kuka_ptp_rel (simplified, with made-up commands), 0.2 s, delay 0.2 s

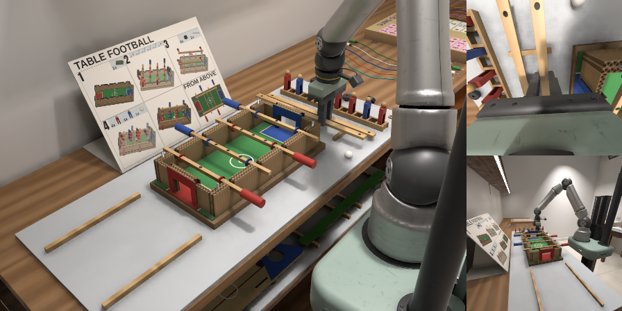R joints 54 26 21 116 -14 40 -23, 404 -270 51, 0 0 -100, 3 100 0, 17. Torso joints 430. Base. Camera -188 711 715, 57 -59 -57, -74 -67 -4

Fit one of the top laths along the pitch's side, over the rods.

PTP_REL {A1 -4.37, A2 -3.94, A3 -0.39, A4 -1.38, A5 2.58, A6 4.76, A7 10.59}
GRIP(0.4)
